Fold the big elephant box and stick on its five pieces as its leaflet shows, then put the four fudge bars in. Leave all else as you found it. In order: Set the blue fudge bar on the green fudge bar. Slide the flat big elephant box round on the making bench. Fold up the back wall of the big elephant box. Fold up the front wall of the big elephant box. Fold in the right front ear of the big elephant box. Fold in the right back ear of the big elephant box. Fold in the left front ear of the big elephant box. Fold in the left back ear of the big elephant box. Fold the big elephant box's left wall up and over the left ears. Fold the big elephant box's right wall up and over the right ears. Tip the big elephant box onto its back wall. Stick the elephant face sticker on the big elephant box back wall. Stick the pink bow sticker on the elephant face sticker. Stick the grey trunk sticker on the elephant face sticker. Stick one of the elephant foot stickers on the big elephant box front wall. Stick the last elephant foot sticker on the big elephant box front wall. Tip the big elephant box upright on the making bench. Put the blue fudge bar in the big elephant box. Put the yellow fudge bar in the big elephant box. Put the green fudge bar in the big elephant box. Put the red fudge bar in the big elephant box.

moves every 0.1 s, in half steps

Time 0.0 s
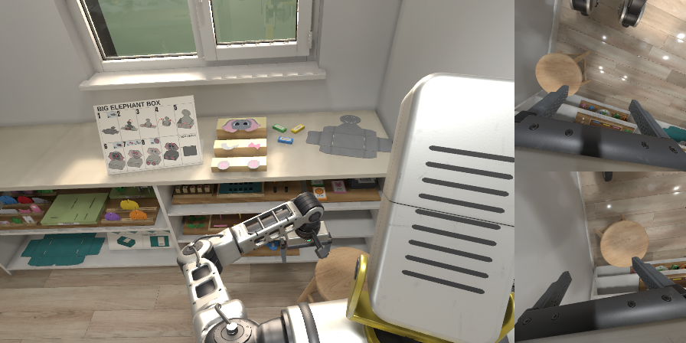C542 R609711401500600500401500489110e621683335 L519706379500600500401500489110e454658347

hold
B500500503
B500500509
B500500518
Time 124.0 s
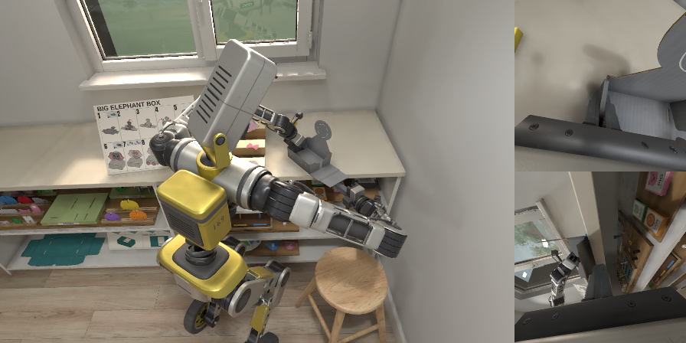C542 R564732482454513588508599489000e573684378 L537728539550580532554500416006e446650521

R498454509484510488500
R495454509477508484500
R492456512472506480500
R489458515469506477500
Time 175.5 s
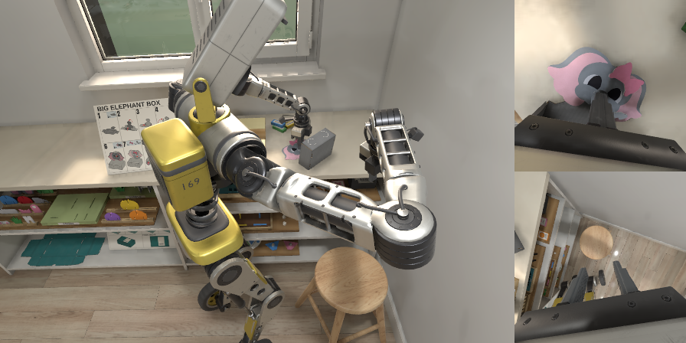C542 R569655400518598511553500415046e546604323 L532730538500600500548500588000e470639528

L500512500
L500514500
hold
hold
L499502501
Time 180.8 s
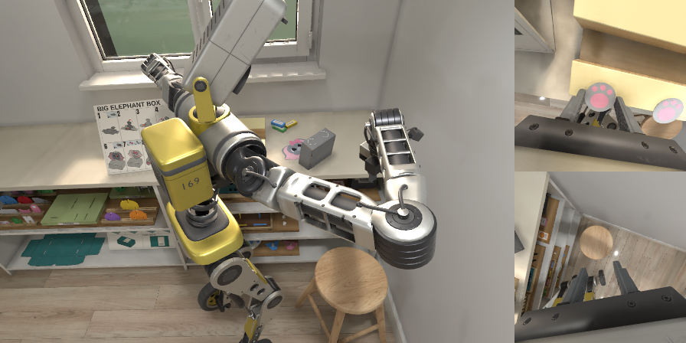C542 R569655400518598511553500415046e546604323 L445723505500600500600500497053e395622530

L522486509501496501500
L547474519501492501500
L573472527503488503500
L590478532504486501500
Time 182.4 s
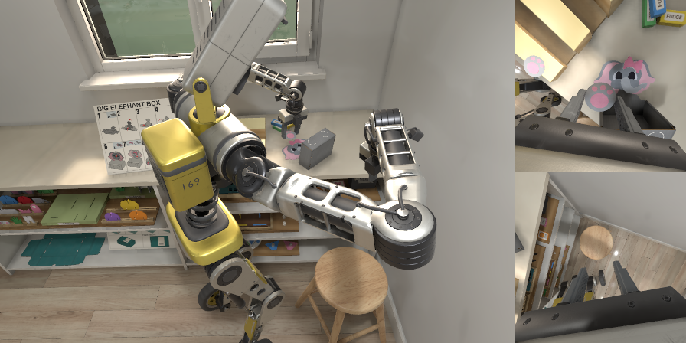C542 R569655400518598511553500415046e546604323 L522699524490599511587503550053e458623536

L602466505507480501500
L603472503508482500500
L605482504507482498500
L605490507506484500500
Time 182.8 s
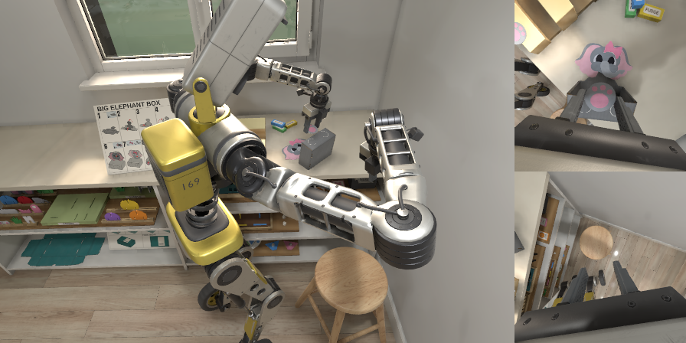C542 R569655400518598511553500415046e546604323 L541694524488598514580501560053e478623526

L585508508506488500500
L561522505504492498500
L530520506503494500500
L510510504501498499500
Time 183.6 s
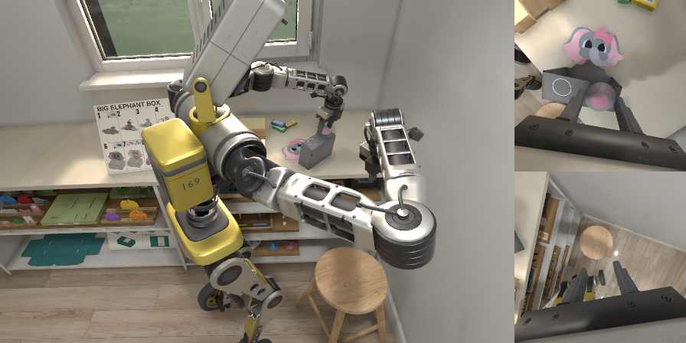C542 R569655400518598511553500415046e546604323 L555697525487598515575500566053e492627512

L507522501499500499500
L504526501
L501520501
L499512501
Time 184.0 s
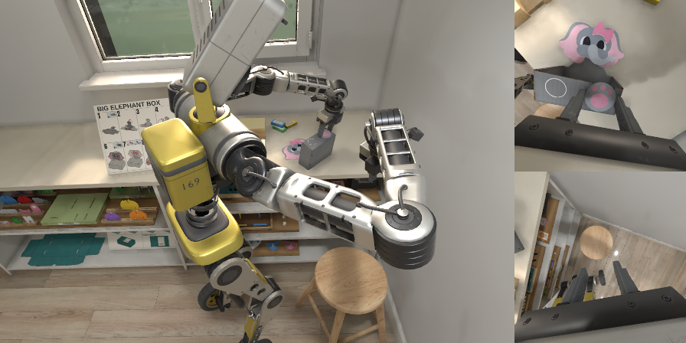C542 R569655400518598511553500415046e546604323 L556701525488598515575500566053e493630510

L500504500500500500510
L500500500500500500507
hold
hold
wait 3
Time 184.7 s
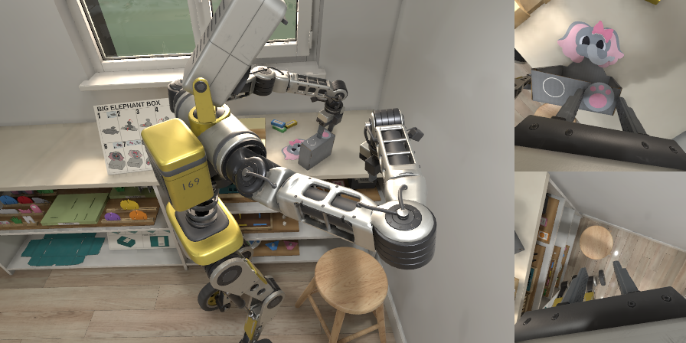C542 R569655400518598511553500415046e546604323 L556702525488598515575500566060e493630510

L500494500
L501488499
L501488499
hold
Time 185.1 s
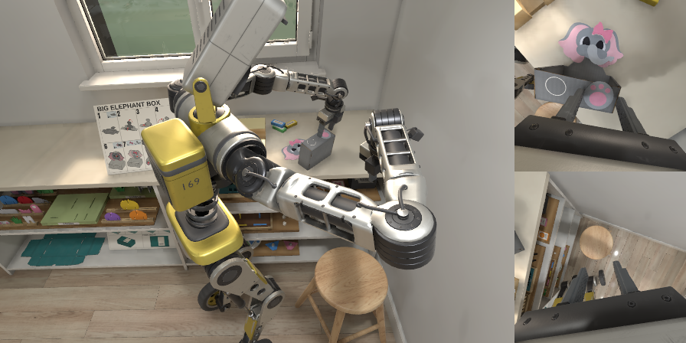C542 R569655400518598511553500415046e546604323 L556700525488598515575500566060e493629510

hold
L500500500500500500462
hold
hold
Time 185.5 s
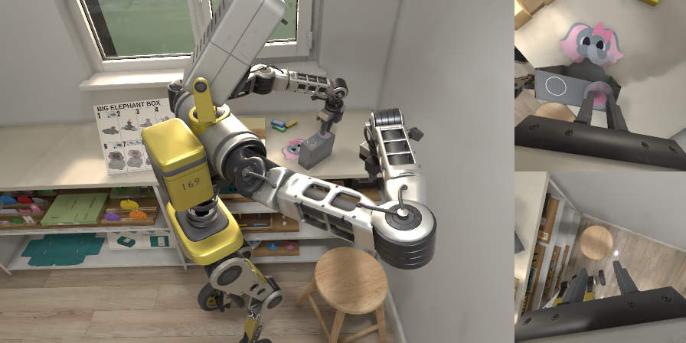C542 R569655400518598511553500415046e546604323 L556700525488598515575500566022e493629510

hold
hold
L500506500
L499512501
L499518501
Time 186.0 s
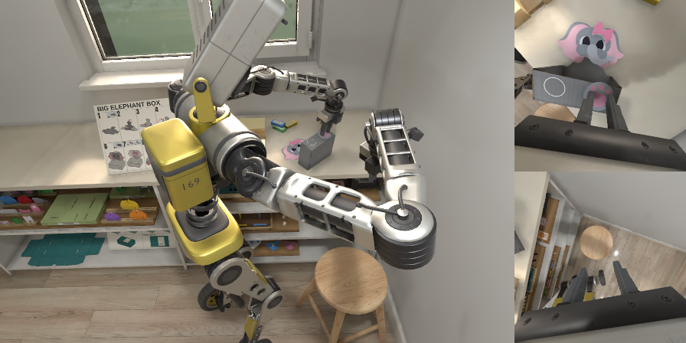C542 R569655400518598511553500415046e546604323 L556701525488598515575500566022e493630510

L497518503
L497518503
hold
hold
L501498499
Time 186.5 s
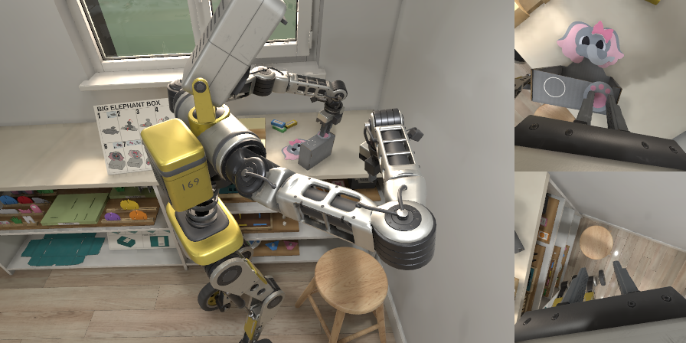C542 R569655400518598511553500415046e546604323 L555702525488598515575500566022e493631510

L501480496
L496460496
L484448494500502500500
L457462488497508500500
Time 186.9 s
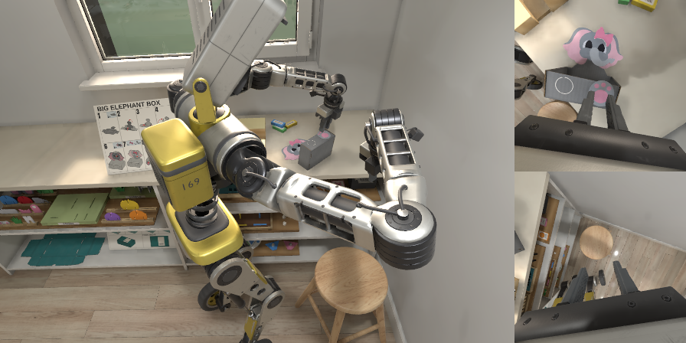C542 R569655400518598511553500415046e546604323 L553694524488598515576500565022e490626514

L433478484494514500500
L414492481493520499504
L404502477492526500500
L399510474492530500511
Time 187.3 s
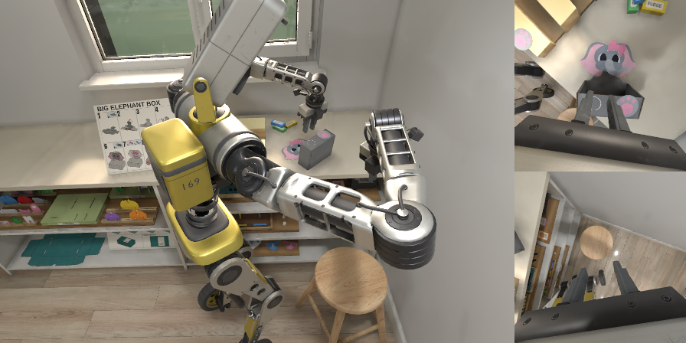C542 R569655400518598511553500415046e546604323 L538692520490599512584502554026e474622529

L396516474490532499500
L396520474489534498514e407494542
L396522474489534498500e411500532
L399524474491534498512e412506525
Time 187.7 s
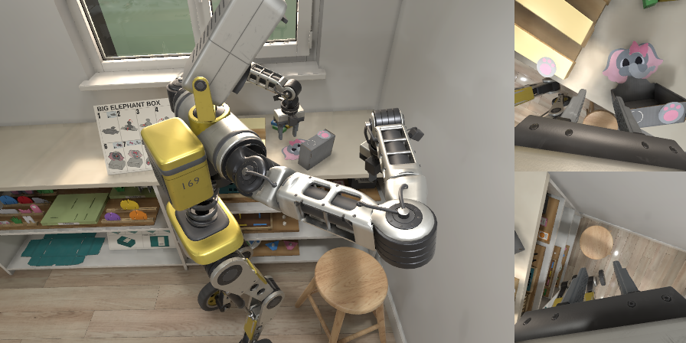C542 R569655400518598511553500415046e546603323 L513697514495600506596503529062e454622538

L399528474491534498500e413510518
L399532474491532498505e409508513
L400532476491530498500
L404538477494526497500
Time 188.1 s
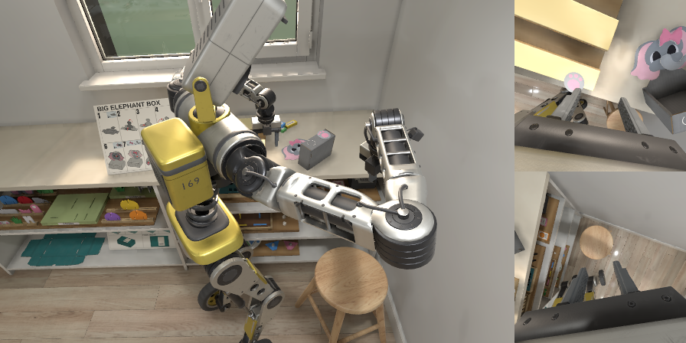C542 R569655400518598511553500415046e546604323 L494702509499600502600501508068e435624541

L409546478496522499500
L424552482497514497500
L450554486499506499500
L474544493
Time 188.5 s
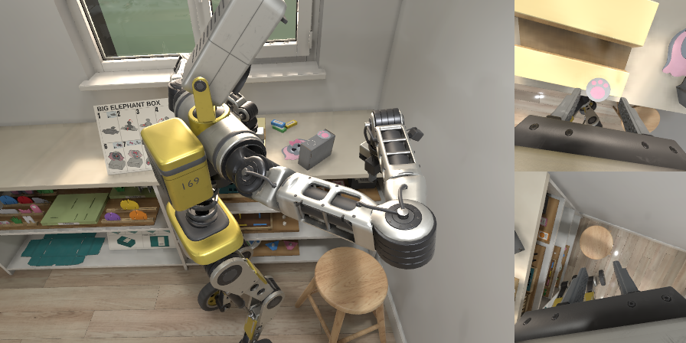C542 R569655400518598511553500415046e546603323 L478713505501600500600499497068e422627540

L490522499
hold
hold
hold
hold
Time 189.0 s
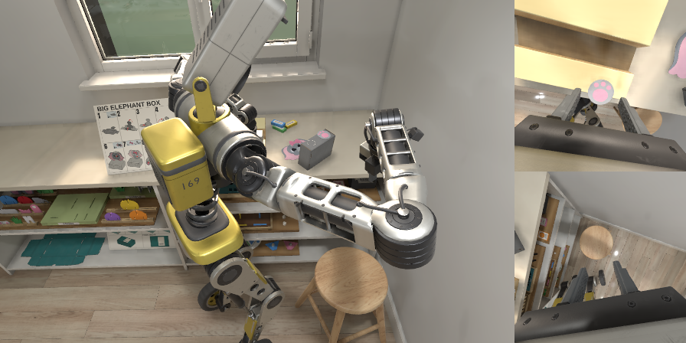C542 R569655400518598511553500415046e546603323 L477716505500600500600500497068e422628539

L503516497
L504532496
L501536496e521512501
L501530499e518508501
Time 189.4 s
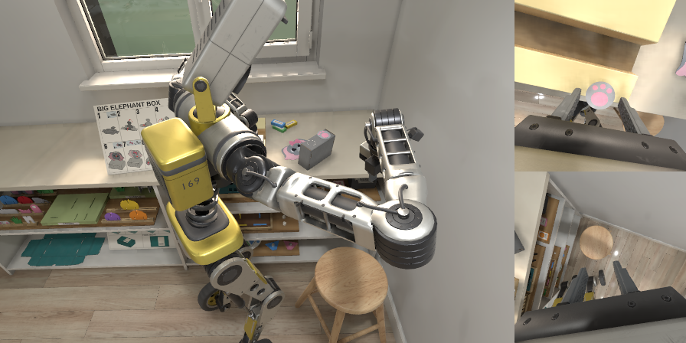C542 R569655400518598511553500415046e546603323 L477722505500600500600500497068e425630540

L501516499
L500506500
hold
L500500500500500500482
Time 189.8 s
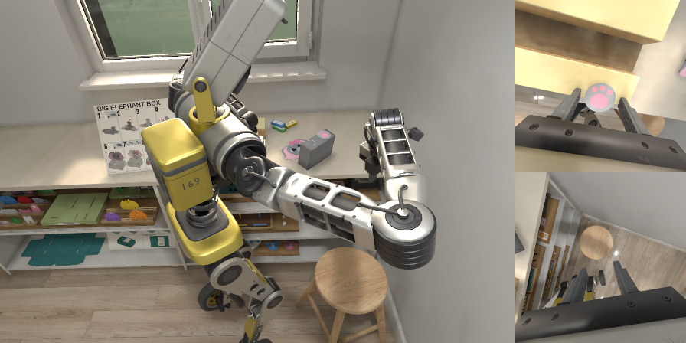C542 R569655400518598511553500415046e546604323 L478723505500600500600500497066e427631540

L500500500
hold
hold
L500500500500502500496
hold
L500500500500500500500
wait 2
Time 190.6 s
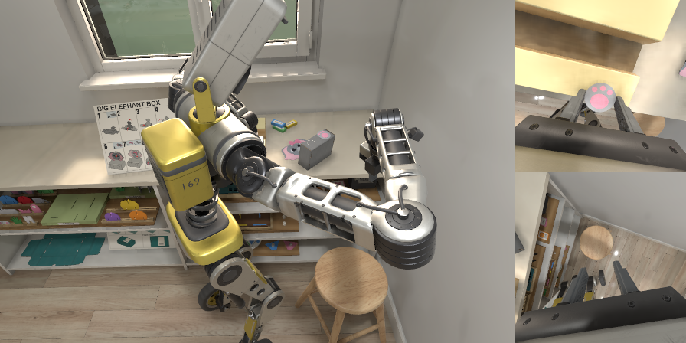C542 R569655400518598511553500415046e546604323 L478723505500600500600500497053e427631540

L507478501500498500500
L520454502500494500500
L543440507501486501500
L565438509503478503500
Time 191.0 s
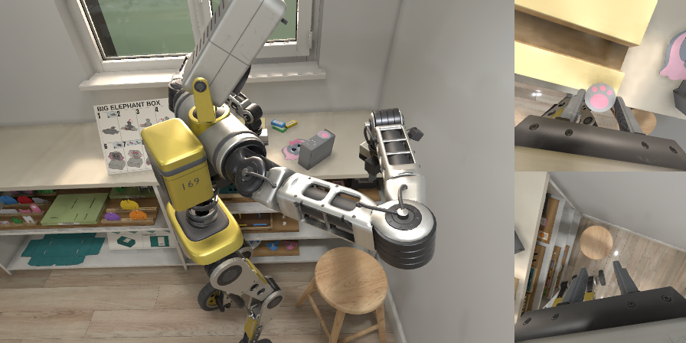C542 R569655400518598511553500415046e546604323 L484713506500600501600500504053e427629540

L580442511503470503500
L585448511503464503500e569480502
L590454512504462501500
L592456512504462501500
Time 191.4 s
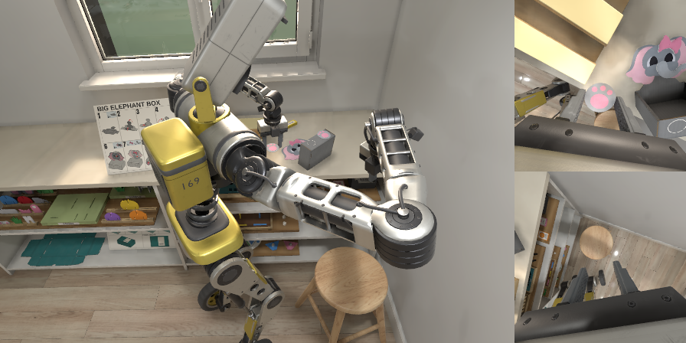C542 R569655400518598511553500415046e546603323 L500703508498600503596501527053e442625540

L592460512504462501500
L594464513506460500500
L595468512506462500500
L597472513504466498500
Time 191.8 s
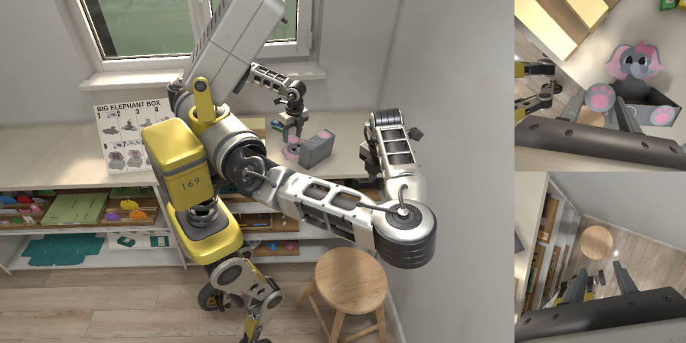C542 R569655400518598511553500415046e546603323 L520696510495600505585501553053e458624536

L598480515503472500500
L592494512503478500500
L568516509
L540534507
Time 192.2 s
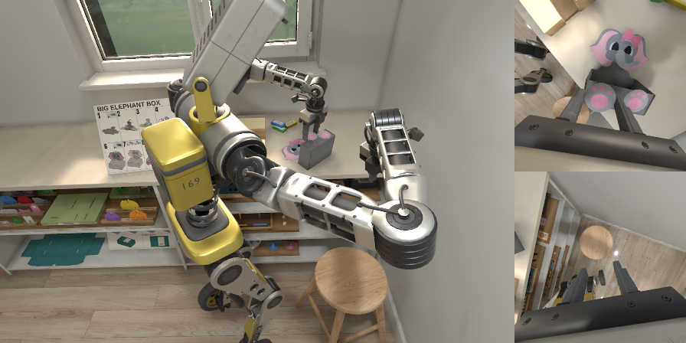C542 R570655400518598511553500415046e546603323 L539695513494600506575500566053e474625529

L517528505501500499500
hold
hold
hold
hold
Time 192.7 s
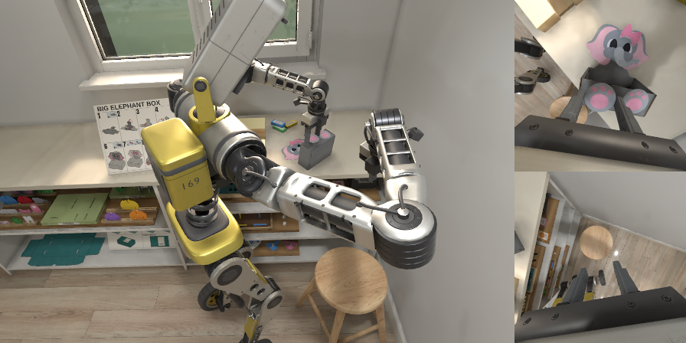C542 R569655400518598511553500415046e546603323 L541698513495600506575500566053e476627527

L499512499
L496524496500502500500
L496526496
L499520499
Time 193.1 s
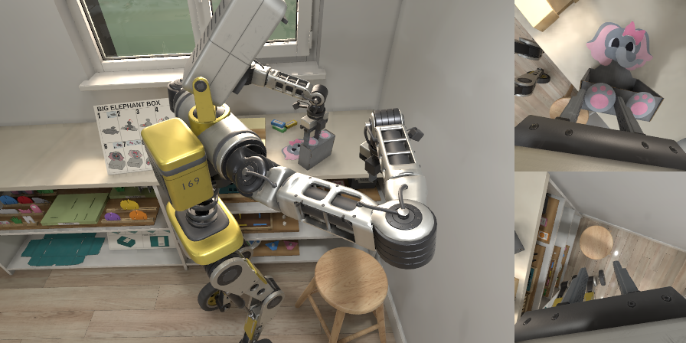C542 R569655400518598511553500415046e546604323 L540701512495600506576500565053e475628527

L500510500
L500504500501500501510
L500502500501500501507
L500502500500500500500
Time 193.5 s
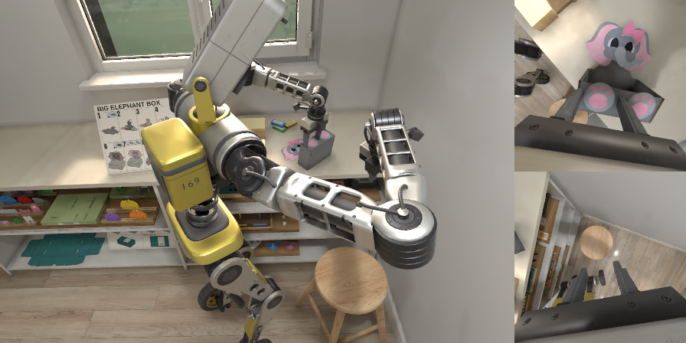C542 R569655400518598511553500415046e546603323 L540703512494600507576500565060e476629527

hold
hold
hold
L501494501
L500488500
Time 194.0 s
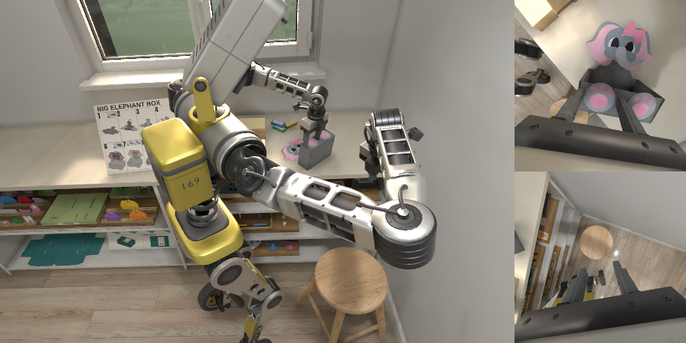C542 R569655400518598511553500415046e546604323 L540702512494600506576500565060e476629527

L501488499e501486501
hold
hold
hold
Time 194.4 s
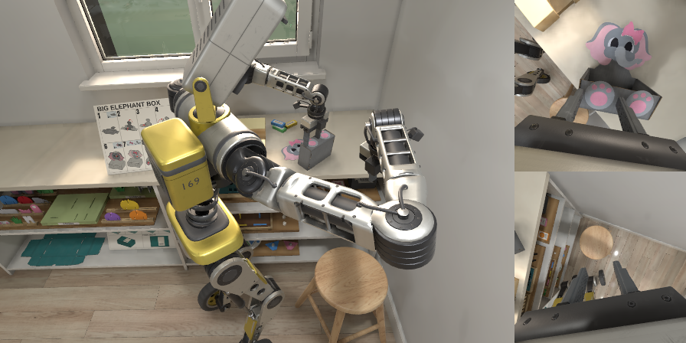C542 R569655400518598511553500415046e546604323 L540701512495600507576500565060e476627527

L499500501500500500462
hold
hold
hold
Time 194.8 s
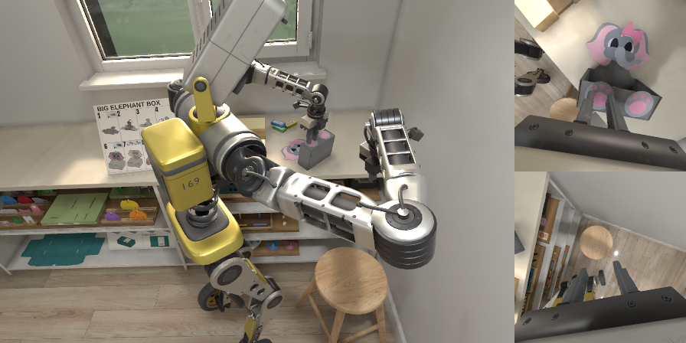C542 R569655400518598511553500415046e546604323 L540701512495600507576500565022e476627527

L500502500
L500508500
L500514500
L500514500
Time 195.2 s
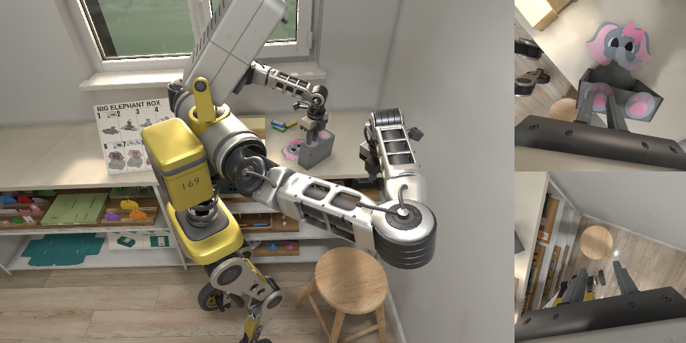C542 R569655400518598511553500415046e546604323 L540702512495600507576500565022e476628527

L499512501
hold
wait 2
L500500500
L500486500
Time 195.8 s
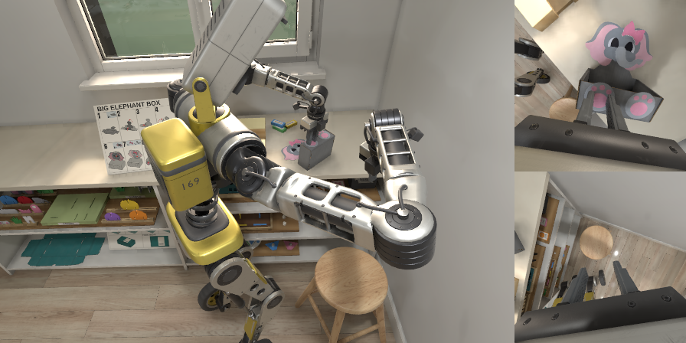C542 R569655400518598511553500415046e546604323 L540702513494600507576500565022e476628527

L501466499496500496500
L497454500490500490504
L475462509474500478500
L454478517458502466508
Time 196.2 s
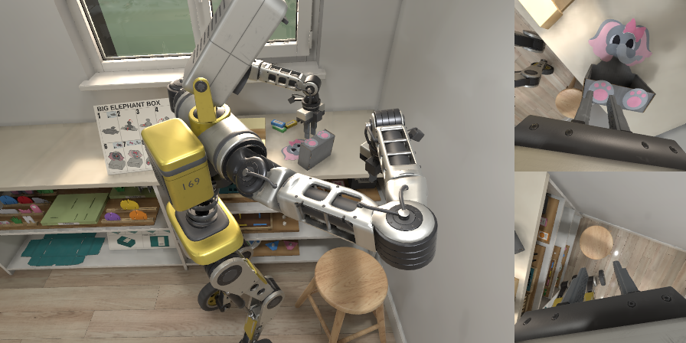C542 R570655400518598511553500415046e546604323 L539695513503600497576500565026e468625532

L441506522447502457500
L444532519444500454500
L455554513446500455500
L469564507452500458500
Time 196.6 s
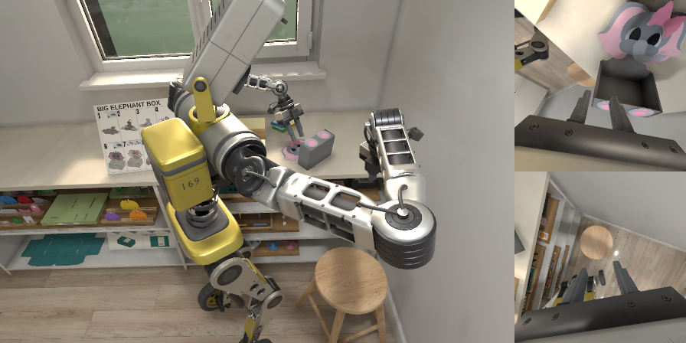C542 R569655400518598511553500415046e546604323 L526702517536582456576501565034e439634539

L486562501468500470500
L500552492482500484500
L507530490493500493500
hold
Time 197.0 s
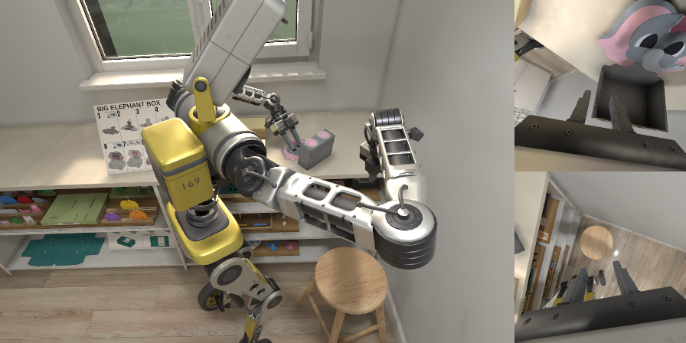C542 R570655400518598511553500415046e546604323 L526711516545572447576500565034e435643537

hold
hold
hold
L508512488
L517524475499498499496
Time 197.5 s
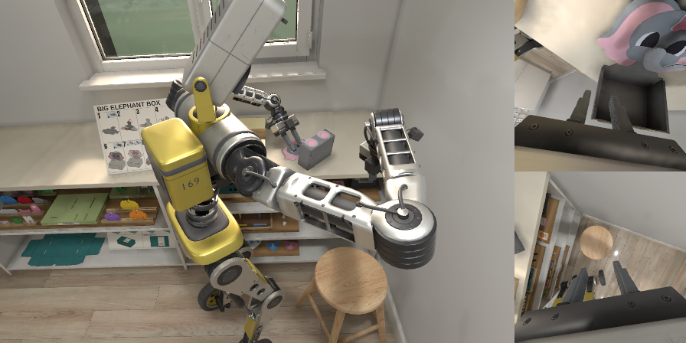C542 R569655400518598511553500415046e546604323 L527712514545572447576500565033e436644537

L523534469
L522536474500500500496
L522534474
L519532477
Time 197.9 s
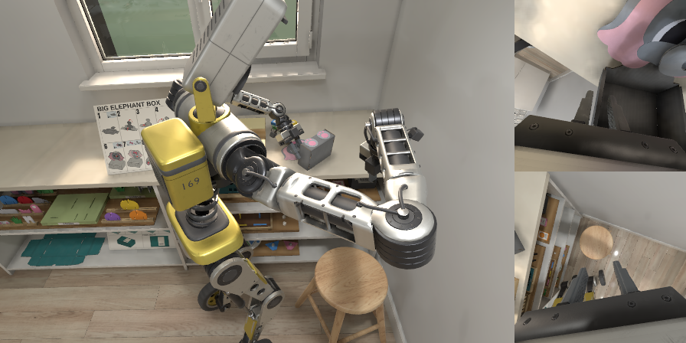C542 R569655400518598511553500415046e546604323 L532719508545571447576500565026e441648534

L511520485
L504508496
hold
hold
L500498500500500500480
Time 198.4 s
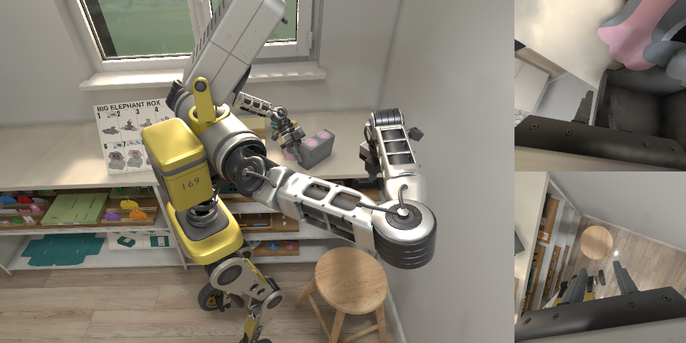C542 R569655400518598511553500415046e546604323 L533721507545572447576500565026e443650533

hold
hold
hold
hold
L500500500500500500497
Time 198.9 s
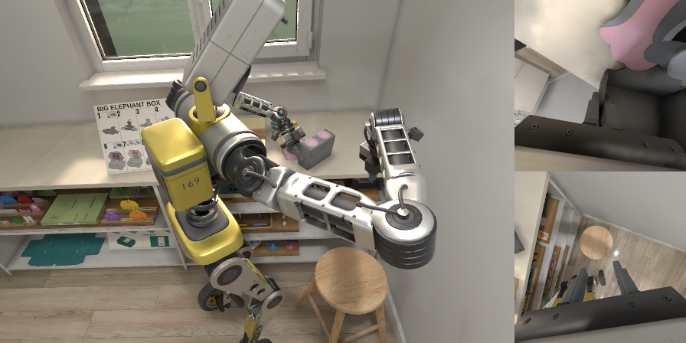C542 R569655400518598511553500415046e546604323 L533721507545571447576500565006e443650533

L500500500500500500505
hold
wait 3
L504480504513506512500
L506464508528512523500
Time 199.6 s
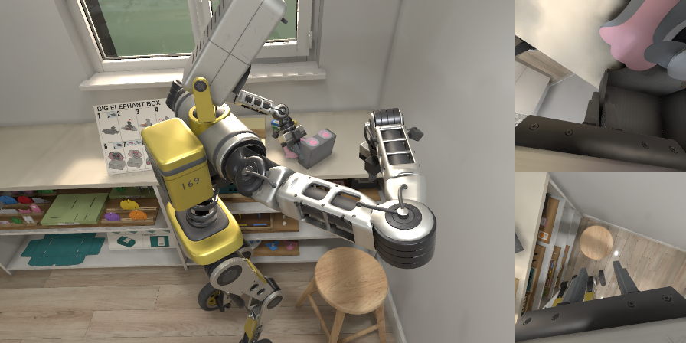C542 R569655400518598511553500415046e546604323 L533718508540577450578500563006e444648534

L509462519536514528500
L507474525541514530500
L507482531544516529500
L508490532544516529500
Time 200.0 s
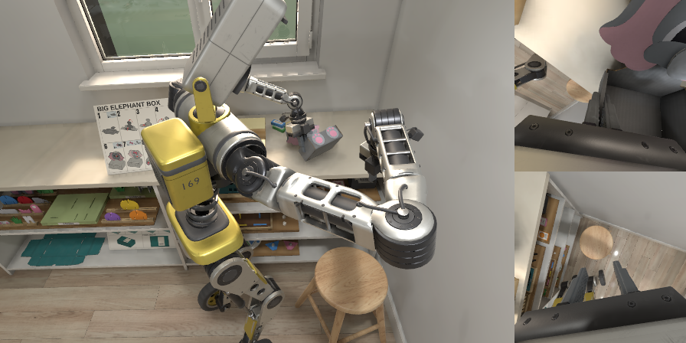C542 R569655400518598511553500415046e546604323 L535713513517595473584500554006e456637535

L507494534545516528500e570464480
L506498532546516526500e570466475
L506502532546516524500
L504508531548516522500
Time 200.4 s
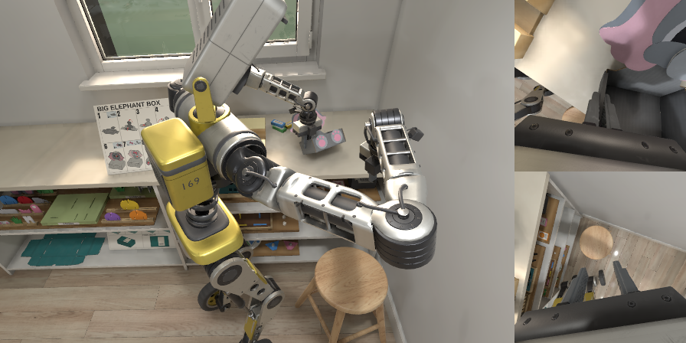C542 R569655400518598511553500415046e546603323 L536713519499600501589501545006e471631530

L503512532548516522500
L501514531549516521500
L500520530549516518500
L500526527547516517500
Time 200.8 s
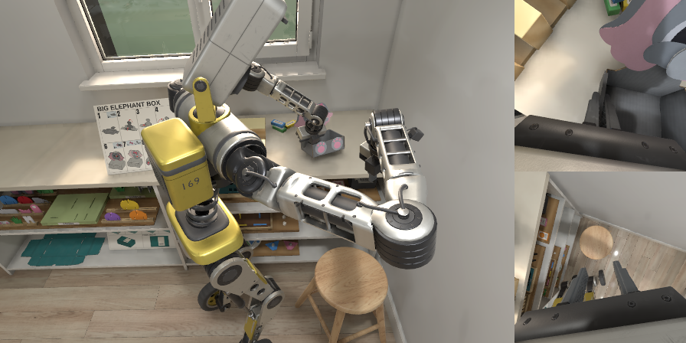C542 R569655400518598511553500415046e546603323 L536717527485590541594500533006e482631521

L498538520546514515500
L498542511540512513500
L499528504524508506500
L500510503507504501520
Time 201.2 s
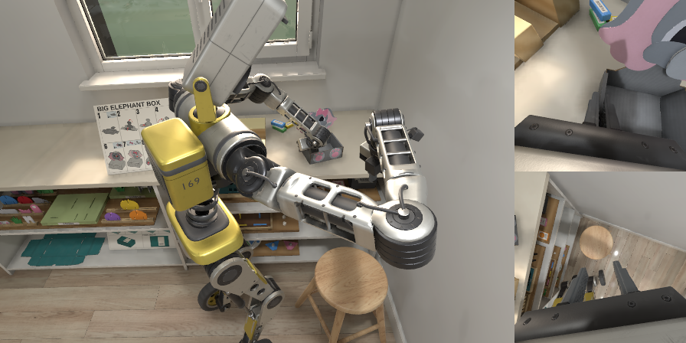C542 R570655400518598511553500415046e546604323 L536724529483577562596500527006e490638511

L499502501
hold
hold
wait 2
L506476481500500500503
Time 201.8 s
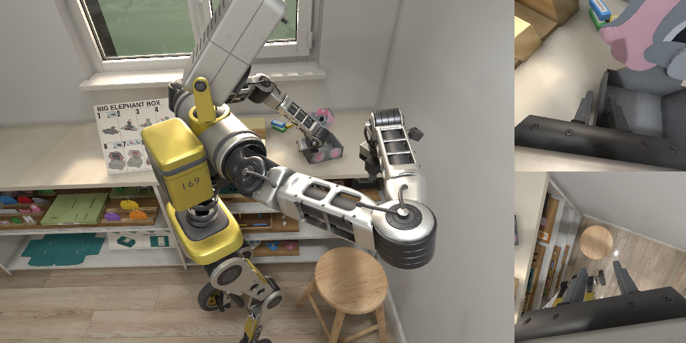C542 R569655400518598511553500415046e546604323 L536724529483577562597500526026e490638511

L508450461
L495432455
L473428467
L443438499
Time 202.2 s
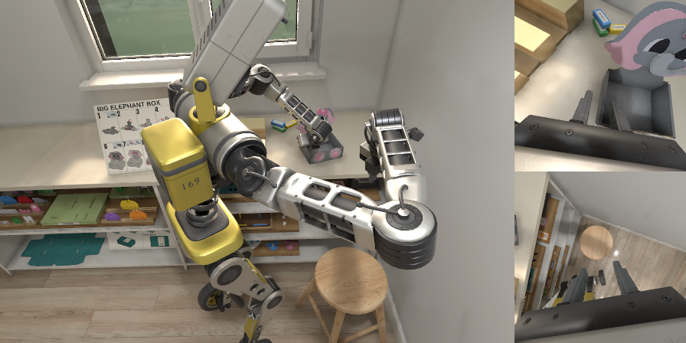C542 R570655400518598511553500415046e546604323 L535713522483577562597500526029e489629514

L416454532500498500500e442446566
L406464555497490497500
L409466563494480495500
L415466568490472493500
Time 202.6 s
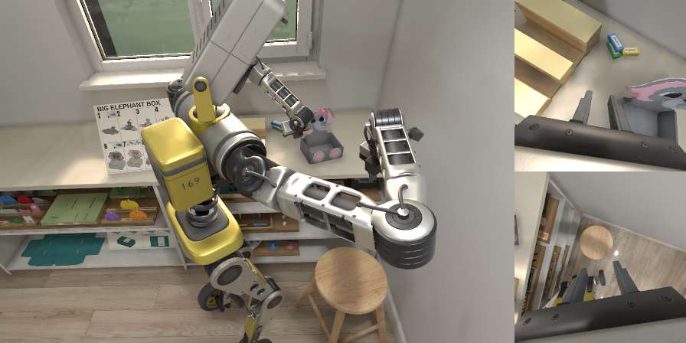C542 R569655400518598511553500415046e546604323 L516702531481578559595498532029e474620529

L419466572488468492505
L425468578488464492500
L431468581490460490508
L435470585490460490500e417480522
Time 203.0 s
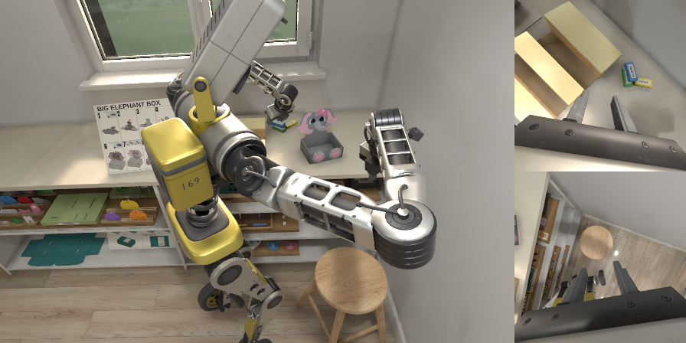C542 R569655400518598511553500415046e546604323 L500695547473585546583496556041e453615538

L438470587490460493504
L440470589490460496500
L440472589491460498500
L441472590494462497500
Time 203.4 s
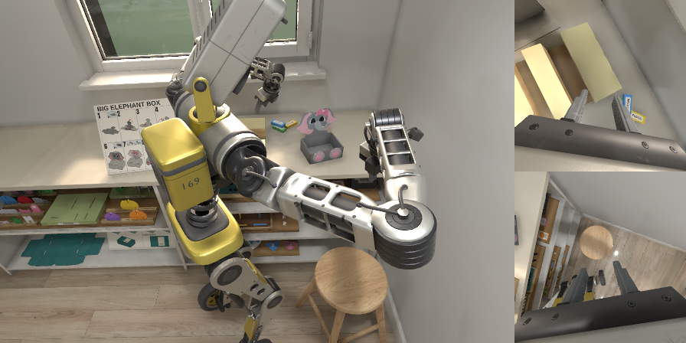C542 R569655400518598511553500415046e546604323 L487689566466589531563498578045e440613540

L442470586496466499500
L446472576496472499500
L454476561497480500500
L473486535499490501500
